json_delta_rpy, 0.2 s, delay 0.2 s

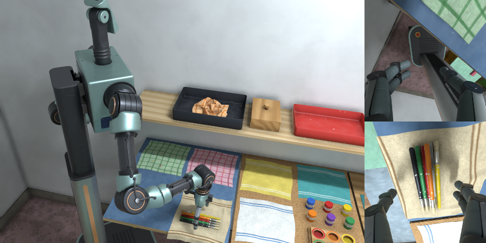R 325 -386 835, 0 1 -100, 69 73 1, 118, tips 0 -68 146, 12 67 147, -12 67 147. L 122 168 800, -12 -22 -97, -7 -97 23, 59, tips 0 39 146, 12 -38 146, -12 -38 146. Base. Camera -149 -1214 1975, 34 75 -56, 92 -40 2

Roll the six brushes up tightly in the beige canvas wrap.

{"right": {"position": {"x": 1.2, "y": 2.5, "z": -9.4}, "rotation": {"roll": 0.2, "pitch": -0.1, "yaw": 1.2}}}
